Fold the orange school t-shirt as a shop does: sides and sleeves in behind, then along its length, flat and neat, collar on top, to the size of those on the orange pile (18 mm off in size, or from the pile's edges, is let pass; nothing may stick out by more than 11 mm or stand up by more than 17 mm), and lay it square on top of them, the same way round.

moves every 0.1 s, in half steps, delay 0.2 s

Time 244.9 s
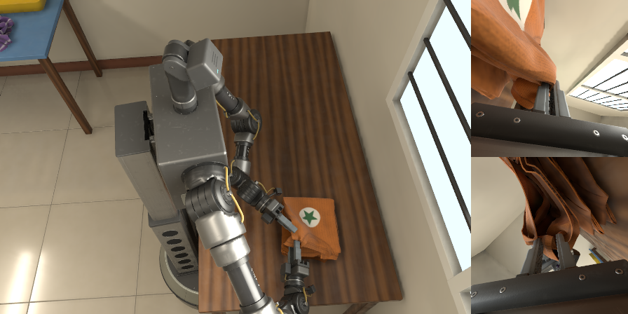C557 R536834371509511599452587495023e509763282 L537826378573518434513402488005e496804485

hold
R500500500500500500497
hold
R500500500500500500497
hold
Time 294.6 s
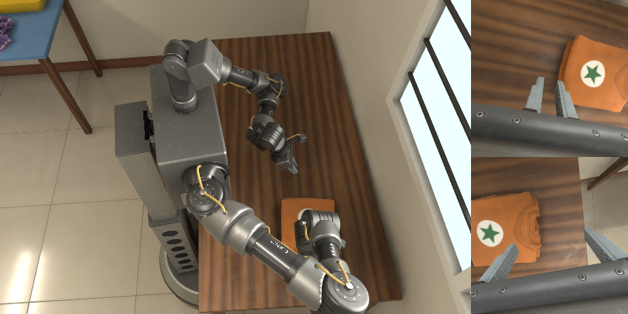C557 R551811349525597501510499401110e543715296 L541814435544589492496493400020e521781507

R514494443501506488500e422520439
R512496458500504491500e441516456
R508496479
hold
R501500502
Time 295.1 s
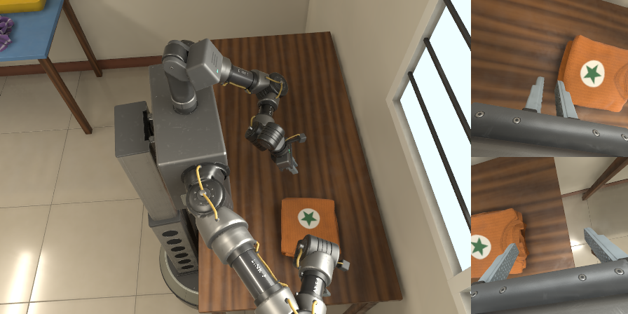C557 R554809335534594502505500400110e522719278 L541814435544589492496493400020e521781507

hold
hold
R493504519499498503497
R485506540499496507500
R483510556498496510500
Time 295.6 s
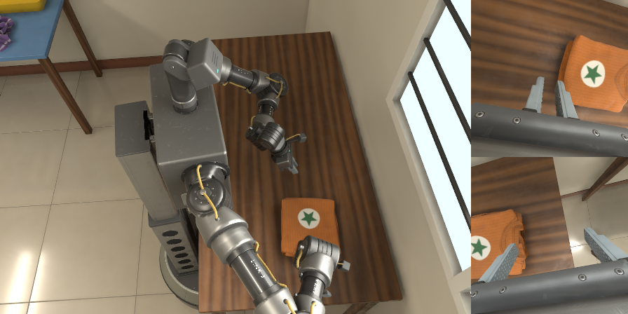C557 R554809335534594502505500400110e521720278 L541814435544589492496493400020e521781507

R481512561499496512497
R477514565499496512500
R474516569497494512497e593490599
R472518574497494512500e588498609
R473520578498494514497e577508608
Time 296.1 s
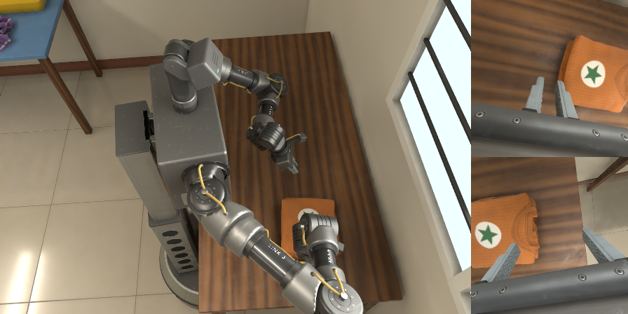C557 R549812350525597501509499400102e540719293 L541814435544589492496493400020e521781507

R473524582499492513500e566512608
R474526579499492512497e555516609
R473528576499494512500
R474530573499496512497
R475534571499496512500
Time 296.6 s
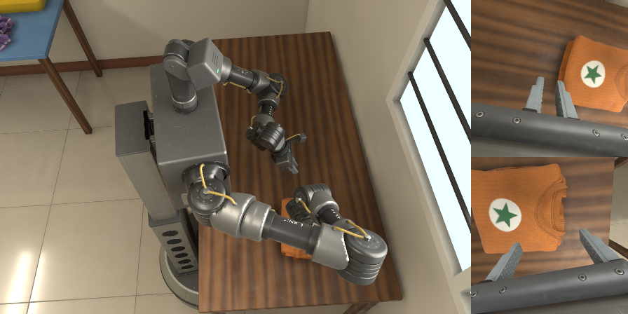C557 R542818371514599500516498401096e560720323 L541814435544589492496493400020e521781507

R477534565500494511497
R480536557501494508500
R483538549501496506497
R486538541501498506500
R487536534501498506497
